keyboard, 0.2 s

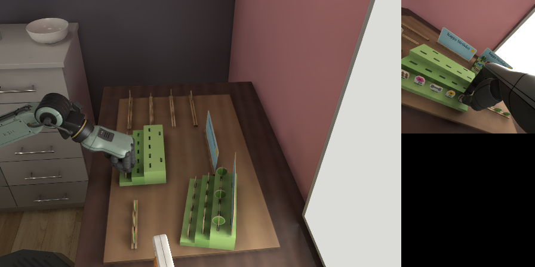R -197 737 749, 13 99 2, 99 -13 -5, 0, tips 20 49 148, 22 64 151, 8 54 76, -14 52 68. Base. Camera 797, 2 63 78, 100 -3 0

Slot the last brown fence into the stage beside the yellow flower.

> f1
